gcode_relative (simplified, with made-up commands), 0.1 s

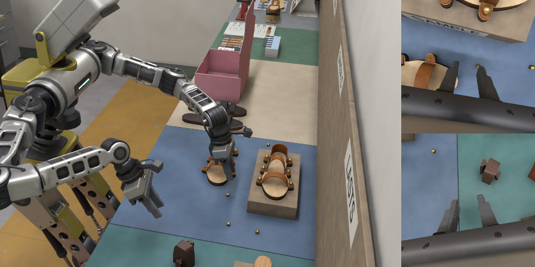R 439 -289 135, 49 9 -87, 17 -98 0, 33. L 592 5 72, 28 0 -96, 0 -100 0, 33. Base. Camera 743 -1198 965, -18 83 -53, 97 22 2

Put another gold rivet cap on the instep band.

T2 G91 G1 X0.4 Y-8.2 Z-8.1
